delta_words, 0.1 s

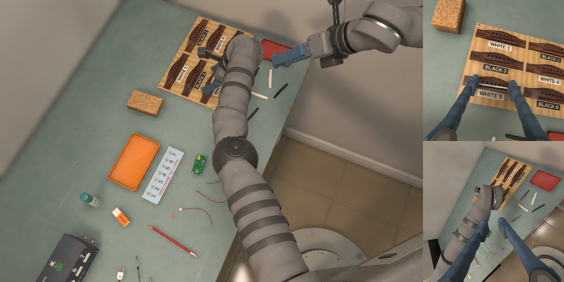R 113 739 489, -61 75 26, 77 50 39, 22. L -79 1025 614, -43 88 22, 39 -4 92, 67. Camera 1071, -7 93 36, 100 8 0

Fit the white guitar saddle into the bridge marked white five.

R right 0 tipaway 0 L right 1 down 1 away 1 tipaway 0 close 6
